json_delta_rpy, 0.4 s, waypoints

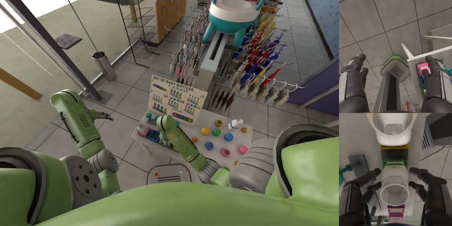R 336 -6 78, 0 0 -100, -88 47 0, 62, tips 18 -39 146, 18 39 146, -18 39 146, -18 -39 146. L 410 396 216, 0 0 -100, 67 -75 0, 126, tips 18 74 147, 18 -74 147, -18 -74 147, -18 74 147. Base. Camera 99 -4 846, 50 -4 -87, -8 -100 0

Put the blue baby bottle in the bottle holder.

{"right": {"position": {"x": 14.3, "y": -15.3, "z": 91.0}, "rotation": {"roll": -0.2, "pitch": 0.0, "yaw": 1.4}, "grip": 0.65, "thumb": {"thumb_x": 0.0, "thumb_y": -9.8, "thumb_z": 0.0}, "index": {"index_x": 0.0, "index_y": 9.7, "index_z": 0.0}, "middle": {"middle_x": 0.0, "middle_y": 9.8, "middle_z": 0.0}, "ring": {"ring_x": 0.0, "ring_y": -9.7, "ring_z": 0.0}}}
